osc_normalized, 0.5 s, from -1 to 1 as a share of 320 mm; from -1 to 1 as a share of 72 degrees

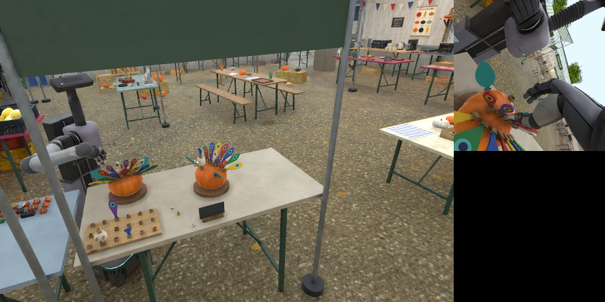R 380 -169 285, 4 39 -92, -63 73 28, 29, tips 13 19 104, 20 60 106, 6 60 105, -9 34 55. Base. Camera 1556 -1067 936, -38 82 -43, 91 40 -5

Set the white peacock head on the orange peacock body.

[0.093, -0.023, 0.016, -0.188, 0.235, -0.323, 0.28, 0.000, 0.000, 0.000, 0.000, 0.000, 0.000, 0.000, 0.000, 0.000, 0.000, 0.000, 0.000, 0.000, 0.000, 0.000]
